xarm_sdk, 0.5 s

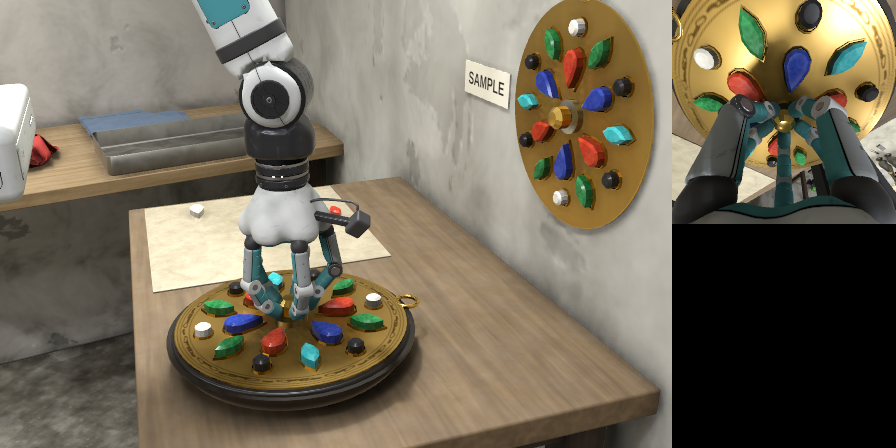R 441 -193 68, 0 0 -100, -96 26 0, 27, tips 0 -21 146, 20 -6 146, 12 17 146, -12 17 146, -20 -7 146. Base. Camera 258 -916 470, 30 88 -38, 94 -33 -3
arm.set_servo_cartesian([440.8, -193.2, 67.7, 179.9, -0.1, -105.3])
arm.set_gripper_position(143)
arm.move_thumb(0.0, -21.3, 145.8)
arm.move_index(20.4, -6.5, 145.9)
arm.move_middle(12.3, 17.3, 146.2)
arm.move_ring(-12.5, 17.4, 146.4)
arm.move_little(-19.8, -7.4, 145.9)
base.move(0.0, 0.0, 0.0)

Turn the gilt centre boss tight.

arm.set_servo_cartesian([440.5, -193.8, 67.1, 179.8, -0.2, -85.4])
arm.set_gripper_position(180)
arm.move_thumb(0.0, -24.1, 146.1)
arm.move_index(22.8, -7.5, 145.9)
arm.move_middle(14.5, 20.6, 145.8)
arm.move_ring(-14.8, 20.6, 146.2)
arm.move_little(-23.6, -8.0, 145.9)
base.move(0.0, 0.2, 0.0)
